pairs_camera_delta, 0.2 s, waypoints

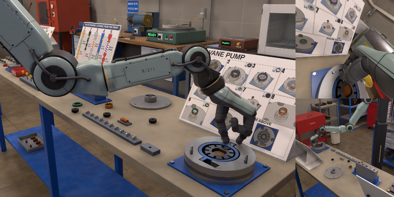R 243 113 819, 0 95 32, 100 2 -8, 6, tips 19 38 149, 21 74 150, 8 53 82, -14 49 75. Base. Camera 430, 0 -95 -31

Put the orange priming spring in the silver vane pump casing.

position x=+0 y=-11 z=-4 grip=+1 thumb thumb_x=+0 thumb_y=+0 thumb_z=+0 index index_x=+0 index_y=+0 index_z=+0 middle middle_x=+0 middle_y=+1 middle_z=+2 ring ring_x=+0 ring_y=-1 ring_z=+4
